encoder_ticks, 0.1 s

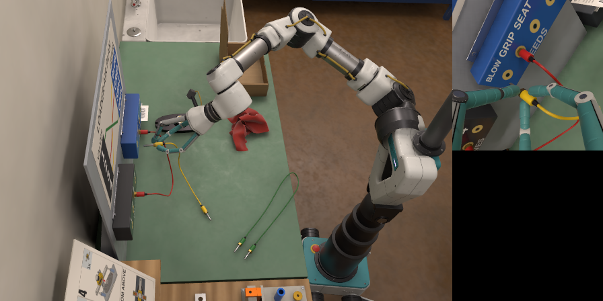R joints 117 26 -103 84 -107 62 58, 761 -16 255, 73 9 -68, -68 -9 -73, 15, tips 0 -19 199, 11 2 199, -11 2 199. Torso joints 349. Camera 591 760 1314, -3 -59 -81, -100 -6 7
3376,2345,879,3003,831,2753,2709,15,0,-19,199,11,2,199,-11,2,199,349

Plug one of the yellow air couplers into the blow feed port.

3376,2346,879,3004,830,2752,2710,1,0,-19,199,-6,-1,193,7,0,193,349
